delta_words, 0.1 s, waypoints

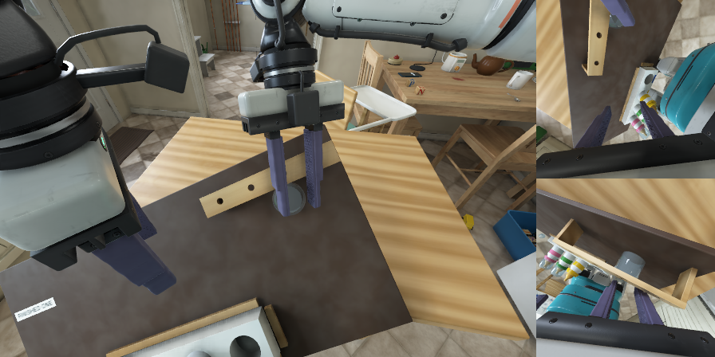R 48 258 201, 12 91 -40, 95 1 32, 40. L -139 242 110, 0 100 0, 59 -1 -80, 66. Base. Head 0 46. Camera 1310, 0 71 70, 100 0 0

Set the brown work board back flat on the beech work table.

R right 1 down 2 away 5 tipnear 1 ccw 1 open 1 L away 1 tipaway 0 B500500500 E501500
